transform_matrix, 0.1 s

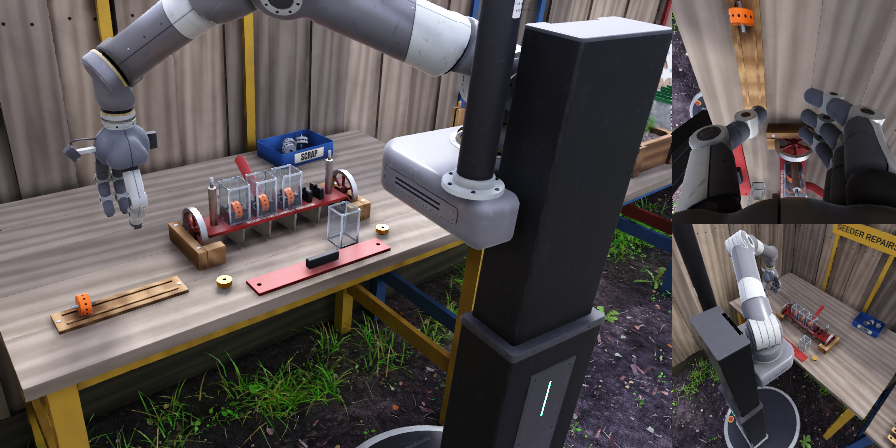R 479 525 159, 0 1 -100, 100 4 0, 46, tips 0 -36 176, 30 34 178, 0 34 178, -30 34 178. Base. Camera -634 756 719, 74 -48 -47, -52 -85 4
matrix: -0.044 0.999 0.004 0.479 0.999 0.044 0.008 0.525 0.008 0.004 -1.000 0.159; gripper: 0.046; thumb: 0.000 -0.036 0.176; index: 0.030 0.034 0.178; middle: 0.000 0.034 0.178; ring: -0.030 0.034 0.178
base: 0.000 0.000 0.000

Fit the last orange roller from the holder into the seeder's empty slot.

matrix: -0.051 0.999 0.004 0.452 0.999 0.051 0.009 0.565 0.008 0.004 -1.000 0.134
